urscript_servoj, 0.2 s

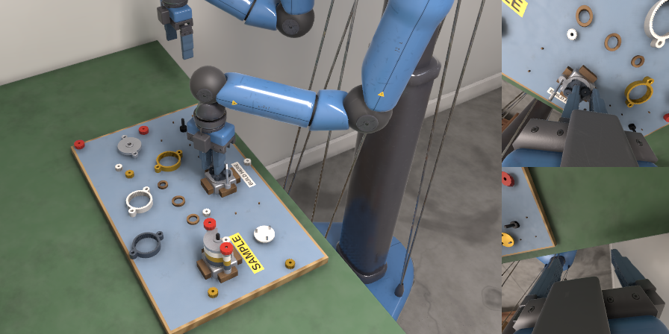R joints 43 -9 124 0 -115 -43, 288 -408 150, 0 0 -100, 0 -100 0, 94. L joints -38 5 96 0 -101 68, 386 -19 78, 0 0 -100, 51 -86 0, 23. Torso joints 832. Base. Camera 779 864 1004, -35 -63 -70, -87 49 0
servoj([0.7464, -0.1582, 2.1681, 0.0004, -2.0092, -0.7455]) # right
rq_move(0) # right
servoj([-0.6563, 0.0797, 1.6819, -0.0023, -1.7579, 1.1907]) # left
rq_move(192) # left
set_torso([0.832])
set_base([0.000, 0.000, 0.0000])

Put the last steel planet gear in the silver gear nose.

servoj([-0.6440, 0.0934, 1.7232, -0.0019, -1.8147, 1.1741]) # left
rq_move(173) # left
